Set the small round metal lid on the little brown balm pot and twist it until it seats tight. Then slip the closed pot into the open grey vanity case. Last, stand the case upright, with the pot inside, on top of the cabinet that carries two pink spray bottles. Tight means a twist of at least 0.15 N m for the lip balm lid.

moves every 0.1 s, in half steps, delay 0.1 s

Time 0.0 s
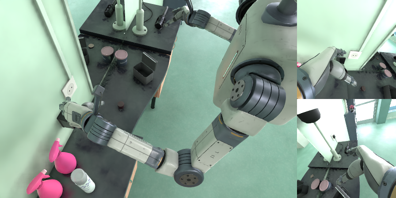C557 R536656470431565532544502590096t515488623i521606624m504606625r487607622l472604602e621644414 L453656346504567574600501494096t515512623i521394624m504394625r487393622l472396602e536647289

hold
Rm500498500
Ri498500500m500481499r500489501l500498501
Ri496500500m500456485r500458494l502476507
Ri495500500m502444462r502436467l506446496
Rm502457456r503448447l507438468
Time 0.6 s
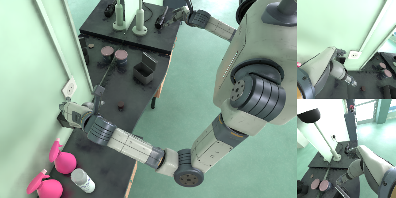C557 R536656470431565532544502590087t515488623i518605624m504574618r487579621l473591608e621644414 L453656346504567574600500494096t515512623i521394624m504394625r487393622l472396602e536647289

Ri498500500m502481468r502476454l504461454
Rr501496475l502487462
Rm500499494r500500493l500501483 L500500500
Rm500500495
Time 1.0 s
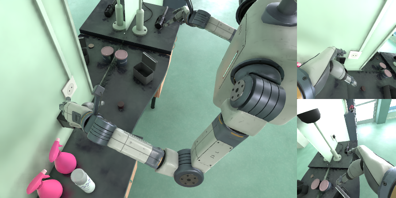C557 R536656470431565532544502590072t515488623i516605624m506544578r490540568l478539562e621644414 L453656346504567574600500494096t515512623i521394624m504394625r487393622l472396602e536647289

Rr500500498l501500498
Li501500500r500511501l500502501
Li502500500m501500500r500542494l502524507
Lm502500500r502564467l506554496
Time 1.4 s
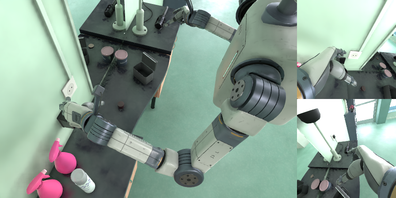C557 R536656470431565532544502590072t515488623i516605624m506544574r490540566l479539560e621644414 L453656346504567574600500494096t515512623i522395624m504394625r487399622l472397603e536647289

Lr503553448l507562468
Li501500500r502524454l504539454
Lr501504475l502513462
Ll500499483
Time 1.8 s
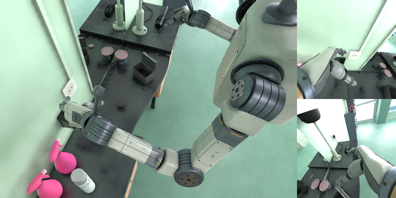C557 R536656470431565532544502590072t515488623i516605624m506544574r490540566l479539560e621644414 L453656345504567574600500494096t515512623i524395624m506394625r490460570l478461566e536647289

Rt500501500i500499500 Lt500499500i500501500m500501500r500500496l501500495
R495504496499496497500t500512501i499489501 L501502503t500488501i500515501m500512500l501500498
R484510492500488494500 L504504508i500515501
R475518486500478489500t500515501i500485501 L507506511t500486501i500513500m500512500l500500499
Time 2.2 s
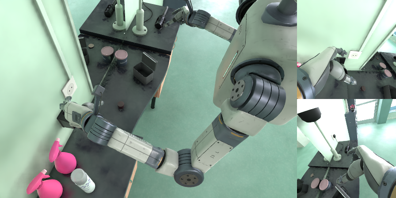C557 R535657469431566530540501592058t515497624i515596625m506544574r490540566l479539560e621644415 L454656346504567574600500494083t515503624i524407626m506403625r490460566l479461560e537647289

R467524481499472487500t500513500i500486500 L510508514502500501500t500488500i500511500m500512500
R463524478497468484500t500506501i500493501 L510510519t500489500i500505500m500512500
R463524478497468484500t501519499i501482499m500500497r500501498l500500498e493486542 L511512521503500499500t500494500i500505500m500505500
R463526478499468485500t500506500i500494500m500500499r500501500l500500499e491484546 L514514525t500499500i501500500
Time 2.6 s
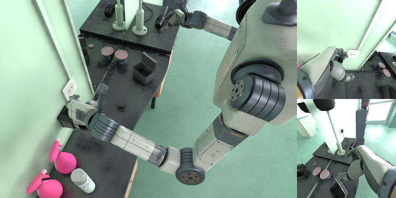C557 R527663464434574513519499598039t515509625i515583626m506544574r490540566l479539560e620641423 L456658350504566575600500494060t515491624i524416625m506416625r490460566l479461560e539649291

R465526478499466485500t501519498i502481498m500500498r500501498l500501498 L517516528t500493500i500505500m500503500r500500499l500500499
R467524479499466485500t499495500i499507500m500500502r500500501l500500501 L517516530502500501500t499500500i500501500m500501500r500500501l501500500
R470524478499468485500 L517516528t500491500i499505500m500505500r500500499l500500499
R472524479501468485500 L517516528503500499500t500501500i500499500m501501500r500500501l500500501
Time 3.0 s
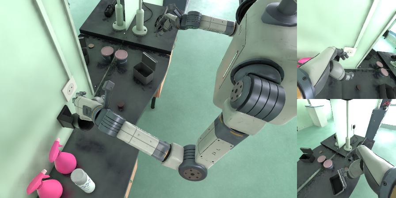C557 R521668459441581499497499600025t515519624i516575625m506544573r490540565l479539559e618639430 L459661355504566575600500494055t515488624i524418625m506417625r490460566l479461559e541650293

R474524479503466486500i500504500 L515516529
R477522481503466486500 L517518530503502499500
R479522481501468485500e483474540 L517518528t500502500
R480520484503468486500 L517516528502500501500
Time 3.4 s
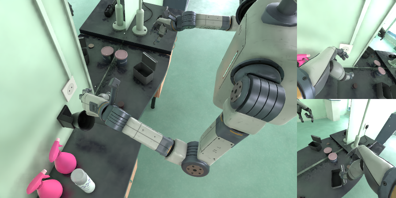C557 R515674454453587486470499595036t515512624i515582625m506544574r490540566l479539560e614634439 L463665362505564577600500493055t515488624i524418625m507418625r490460566l478461560e545652297

R484522485505466487500 L517516530504500501500
R485520488505466487500 L515516527e509504499
R486518491505466487500 L517516528503500499500e506502496
R490518492505468487500 L517516528e505502498
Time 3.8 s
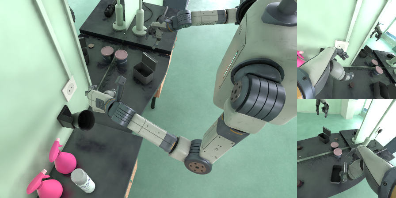C557 R512678451465591479449500586036t515512624i515582625m506544574r490540566l479539560e611630445 L467669368505563578600501493055t515488624i524418625m507418625r490460566l478461560e547653298

R491518495505468487500 L517516530503500499500e503500497
R494516500506466489500 L515518527e504500500
R494516504508466490500 L517518528503500499500e506500502
R496514509508466490500 L517516530e504500501
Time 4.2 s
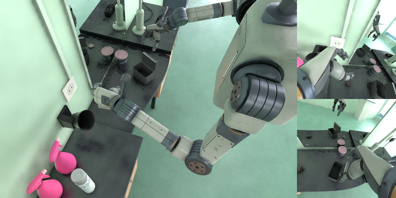C557 R511682450479595476429502571036t515512624i515582625m506544574r490540566l479539560e606625451 L470672374506562579600500493055t515488624i524418625m507418625r490460566l478461560e548653298

R499512515508466490500 L517516530502500501500e503502503
R500508522510466491500 L515516527502500501500e504502506
R501506530512468492500 L515516527503500499500e501500503
R503500542512468492500 L514514525e498500499
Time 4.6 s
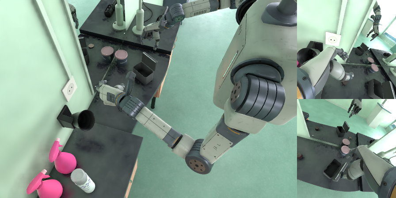C557 R511684454492597479414504551036t515512624i515582625m506544574r490540566l479539560e602618456 L474676380506560580600500493055t515488624i524418625m507418625r490460566l478461560e549654299

R504496551514468492500 L512512519502500501500
R505488566517470496500 L511510517e499500502
R508480580520474499500 L509508516e496498499
R510478576519478501500 L507506511e497500501
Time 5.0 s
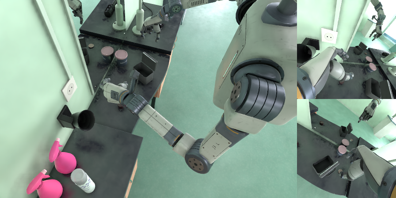C557 R513682467500599490405503531036t515512624i515582625m506544574r490540566l479539560e599611460 L477678385506559580600500493055t515488624i524418625m507418625r490460566l478461560e549654299

R507480562517484500500 L505506508e501502503
R503488537511490500500 Le503500503
R503496516
R501500503 L500500500
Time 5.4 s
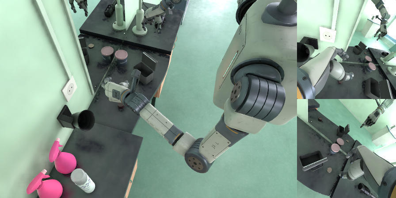C557 R514679479500600500402500521036t515512624i515582625m506544574r490540566l479539560e599606462 L478679386506559580600500493055t515488624i524418625m507418625r490460566l478461560e549654300

hold
hold
R500504500 L500504500
R500512500e500510500 L500512500e500512500
R501522498e500522500 L500522500e498524499
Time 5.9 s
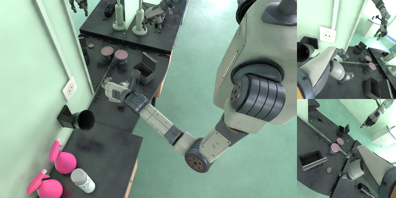C557 R514679479500600500402500521036t515512624i515582625m506544574r490540566l479539560e599607462 L478680386506559580600500493055t515488624i524418625m507418625r490460566l478461560e549654300

R500532500e502532501 L500532500e498536499
R500540500e500540500 L500540500e500540500
R500550500e499548497 L500550500e500542500
R500554500e499550497 L500552500e500542500
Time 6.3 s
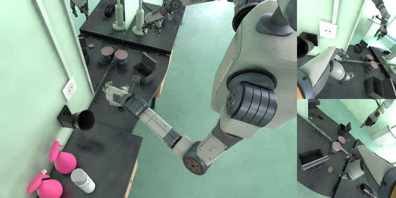C557 R514687479500600500402500521036t515512624i515582625m506544574r490540566l479539560e599613462 L478688386506559580600500493055t515488624i524418625m507418625r490460566l478461560e549660300

R500546500e500544500 L500544500e500542500
R498540499e500542500 L500542500502500501500e500542500
R500540500e500540500 L500540500e500540500
R500540500e500540500 L501540498e500540500
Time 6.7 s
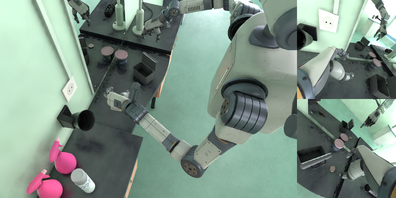C557 R514697479500600500402500521036t515512624i515582625m506544574r490540566l479539560e598623462 L478698386505559581600500493055t515488624i524418625m507418625r490460566l478461560e549670300

R500540500e500540500 L500540500e500540500
R500538500e500540500 L500540500e499540502
R500540500e500538500 L500540500e499540502
R500542500e500540500 L500542500e500540500
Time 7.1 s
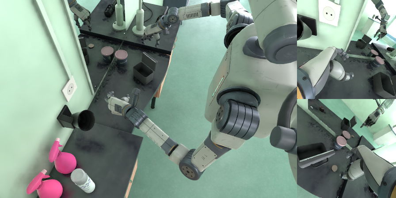C557 R514707479500600500402500521036t515512624i515582625m506544574r490540566l479539560e598634462 L478707386505559581600500493055t515488624i524418625m507418625r490460566l478461560e549680300

R500538500e500540500 L500540500e498540499
R500538500e502540501 L500538500e498540499
R500538500e500538500 L500536500e499540502
R500540500e500540500 L500540500e499540502
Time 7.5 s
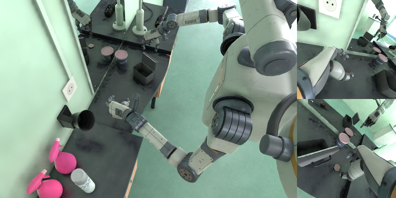C557 R514716479500600500402500521036t515512624i515582625m506544574r490540566l479539560e598643462 L478716386505559581600500493055t515488624i524418625m507418625r490460566l478461560e549689300

R500540500e500540500 L500540500e499540502
R500540500e500540500 L500540500e500540500
R500538500e500538500 L500538500e500540500
R500534500e502536501 L500534500e500540500
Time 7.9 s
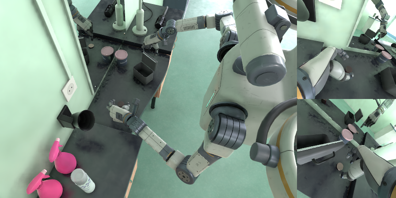C557 R514724479500600500402500521036t515512624i515582625m506544574r490540566l479539560e598650462 L478724386505559581600500493055t515488624i524418625m507418625r490460566l478461560e549696300

R500528500e503532503 L500528500e499540502
R500518500e501520503 L500518500e499530502
R500506500 L500506500e500510500
hold
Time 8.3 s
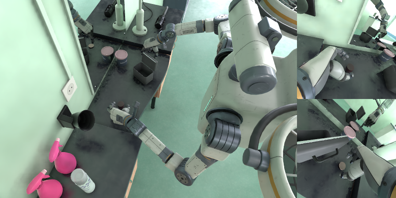C557 R514729479500600500402500521036t515512624i515582625m506544574r490540566l479539560e599656462 L478729386505559581600500493055t515488624i524418625m507418625r490460566l478461560e549704300

hold
hold
hold
R495516509 L498520510e489500502
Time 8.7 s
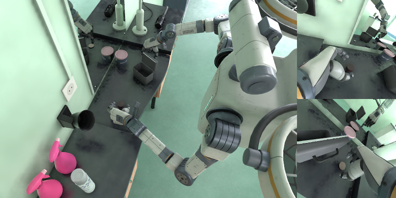C557 R514729479500600500402500521036t515512624i515582625m506544574r490540566l479539560e599656462 L478729386505559581600500493055t515488624i524418625m507418625r490460566l478461560e549704300

R489530517t501504500i500496500 L497536520t500497500i500504500m500504500e481498506
R490534515t501509500i501493500m500500499r500500499l500500499 L493540523498500499500t501492500r500500499l501500499
R494530511t500503500i500497500m501500500r500500501l501500500 L496536522t500497500r500499500
R496528505t500509499i500492499m500500499r500500499l500500499 L499530519t501490499i500505500m499505499r500500499
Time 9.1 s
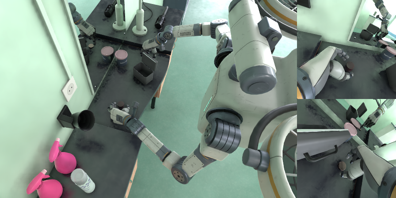C557 R513735482500600500402500521029t515517624i516578625m506544574r490540566l479539559e596661461 L477736390506559580600500493048t515484625i524421625m507421625r490460566l479461560e546703301

R499526502t499498500i499501500m500500501r500500501l500500501 L501520515t500502500i500501500m499500500r500500501
R500516500t500498500 L500510511m500499500
Li500498500
R500500500
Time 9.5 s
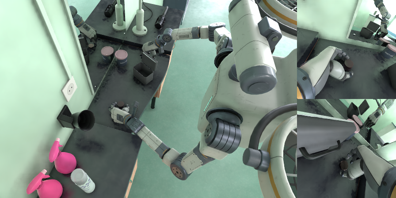C557 R512739482500600500402500522030t515516624i515578625m506544575r490540567l478539560e595665459 L477739393506559580600500493048t515485624i524422625m506422625r490460567l479461559e546703305

Rt500499500
R500502500t500501500i500499500m500500499
R502504501501500503500t500501500
R503508499500500504500
R503510499
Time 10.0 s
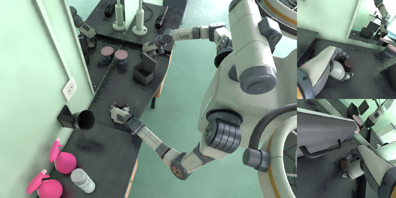C557 R513739482499600501402499521029t515517624i515577625m506544574r490540567l478539560e595665459 L477739393506559580600500493048t515485625i524422625m506421625r490460567l479461559e546703305

R500512500
R500500500
Rt499501500
hold
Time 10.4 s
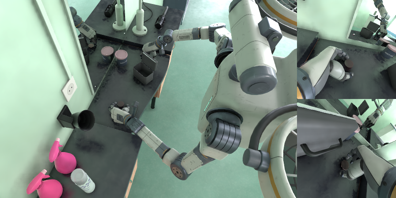C557 R513740482498600500402498522029t515516624i515577625m506544574r490540567l478539560e595666459 L477739393506559580600500493048t515485625i524422625m506421625r490460567l479461559e546703305

hold
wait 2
R502502501t500503500i500497500 L500502500t500495500i500504500m500504500
R502504501499498502500t500505500i500495500 L499504502t500494500i500505500m500505500
Ri500495500 Li500505500m500505500
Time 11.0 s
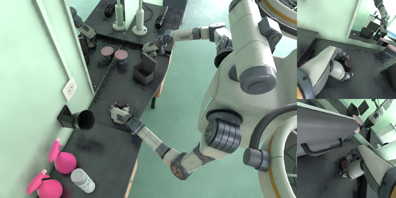C557 R513740482498600500402498521027t515517624i515575625m506544574r490540567l478539560e595666459 L477740393506559580600500493042t515482625i524425625m506424625r490460567l479461559e546703305

Rt500505500i500495500 Lt500495500i500505500m500505500
Rt500505500i500495500 Lt500496500i500505500m500505500
R500506500502500501500t500505500i500495500 Lt500496500i500505500m500505500
Rt500501500i500495500 Lt500495500i500505500m500505500
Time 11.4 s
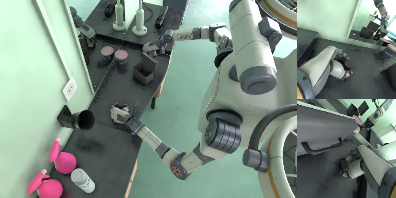C557 R513740482498600500402498521023t515519625i515570625m506544574r490540567l478539560e595666459 L477740393506559580600500493033t515478625i524430626m506429625r490460567l479461559e545703305

Ri500495500 Lt500498500i500501500m500501500r500500499
Rt500504499i500497499r500500499 Lt500493498i499503499m500502499r500500498
Rt500510498i501493498m500500499r500500498l501500498 Lt501487497i499505498m500504498r500500497l500500498
Rt501516497i502489497m500500497r500500497l501500497 Lt501485496i499507498m499506497r500500497l501500497
Rt501518497i502488497r500500497 Lr500500497
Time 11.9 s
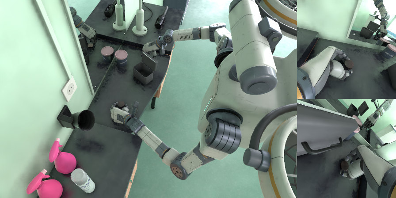C557 R513740482498600501402497521021t515519624i515567625m506544574r490540566l479539560e595666459 L477740393506559580600500493030t515476624i523431625m507431625r490460565l479461559e546703305

Rt501516497m500500497r500500497l501500497 Lt501486497i499508499m500507498r500500497l501499497
Rt501516497i501488497m500500497r500500497 Lt500490498i500506499m500505499r500500497
Rm500500497r500500497l501500497 Lr500500497l500500498
Rm500500497r500500497 Lr500500497l500500498
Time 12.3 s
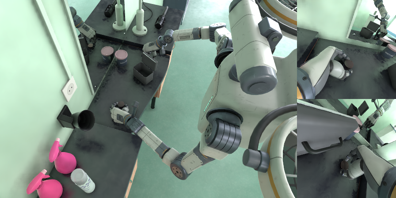C557 R513740482498600501402498521020t515520624i516566625m506544570r490540562l479539556e595665459 L477740393506559580600500493029t515476624i524431626m506431625r490460561l479460555e545703305

R500502500 Ll500500498
R500494500m500500497r500501497l500500498
R498480499 Lr500499498l500499498
R498462499t501513498i501489497m500500497l500501498
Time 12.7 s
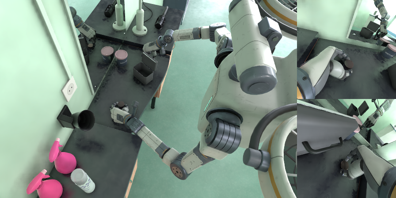C557 R513739482498600501402498521019t515521624i515567625m506544566r491540559l479539553e596664460 L477740393506559580600500493030t515476624i524431625m506431625r490460558l479460553e545703305

R494448500500498500500t501509499i501493498r499501498
R476444495498486499500t501507499i501495499m500501499r499501499 Lt501490498r499499499l500499499
R455444489499474497500r499502500l500501500
R444448485499466497500m500501501
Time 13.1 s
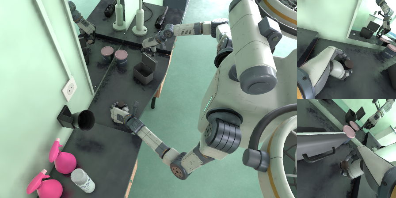C557 R511729482498600500401498517020t515521624i515567625m506544564r490541557l479540552e596661461 L477740393506559580600500493030t515476624i524431625m506431625r490459557l479459551e545703305

R439450479499464497500t500507499i500493498m500500501r500501501l500501501 Lr500498499
R441454469498464499500
R443460457498462499500t500508499i500492498
R452472450498464499500t500509498i501491498m500500499r500500499l500500499
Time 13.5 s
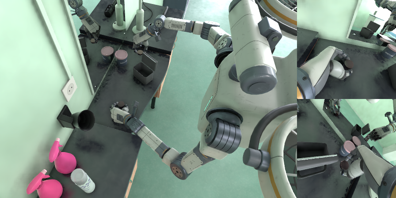C557 R498719477499600499400499491020t515521624i515568625m506545565r490543558l479541552e584665460 L477740393506559580600500493030t515476624i524431625m506431625r490458556l478458551e546703305

R459480444498464499500
R466488438500464500500r500501498l500501499
R467492428500464500500m500501499
R469498418498464499500
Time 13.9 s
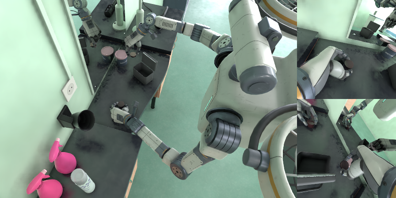C557 R488714463500600498408499460020t515521624i515568625m506545564r490543556l478542551e570667456 L477740393506559580600500493030t515476624i524431625m506431625r490457556l478458551e545703305

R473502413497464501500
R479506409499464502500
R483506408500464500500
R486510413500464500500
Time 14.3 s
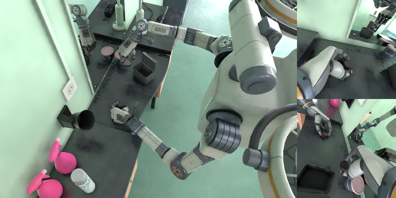C557 R482714446500600497420499440020t515521624i515568625m506545563r490543556l478542551e564669453 L477740393506559580600500493030t515476624i524431625m506431625r490457556l478458551e545703305

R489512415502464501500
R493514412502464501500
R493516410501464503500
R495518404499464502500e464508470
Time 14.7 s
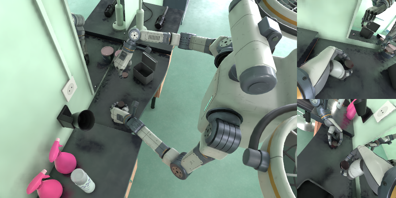C557 R480717424501600499442499418012t515527623i516562624m506545563r490543556l478542551e555673445 L477740393506559580600500493030t515476624i524431625m506431625r490457556l478458551e545703305

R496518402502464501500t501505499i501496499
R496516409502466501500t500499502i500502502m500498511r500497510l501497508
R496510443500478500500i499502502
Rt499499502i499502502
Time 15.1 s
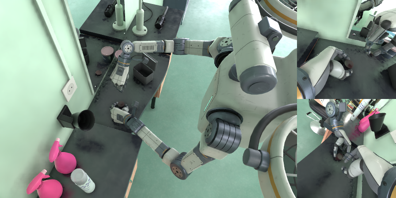C557 R478721404500600500466500406007t516530623i516560624m507544568r490541561l479540555e547674438 L477740393506559580600500493030t515476624i524431625m506431625r490457556l478458551e545703305

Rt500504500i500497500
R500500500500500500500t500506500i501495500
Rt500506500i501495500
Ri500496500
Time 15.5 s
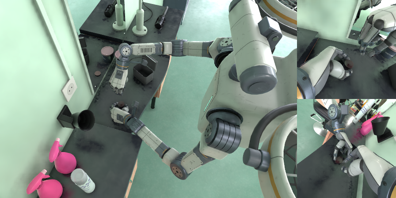C557 R478721404500600500466500406004t515532624i516559625m506543574r490540566l479539559e547674438 L477740393506559580600500493030t515476624i524431625m506431625r490457556l478458551e545703305

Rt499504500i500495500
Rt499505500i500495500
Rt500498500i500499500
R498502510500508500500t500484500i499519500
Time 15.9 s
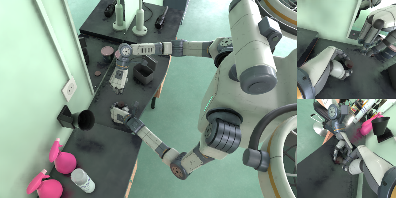C557 R478721404500600500467500406000t515537624i516554626m506543574r490540566l479539559e547674438 L477740393506559580600500493030t515476624i524431625m506431625r490457556l478458551e545703305

R494506521500516500500t500475500i498529500
R489510534500526500500i499525500
R486510544500534500500
R485512550499538502500i500503499
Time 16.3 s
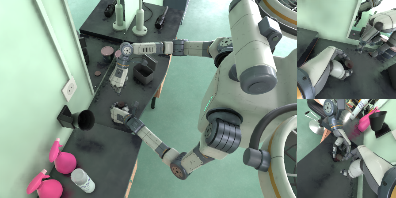C557 R477722408501600500456500410028t515517625i515577626m506543574r490540566l479539559e549675440 L477740393506559580600500493030t515476624i524431625m506431625r490457556l478458551e545703305

R485512550499538502500
R486512548500538500500
R485512550502536501500
R485512550502538501500
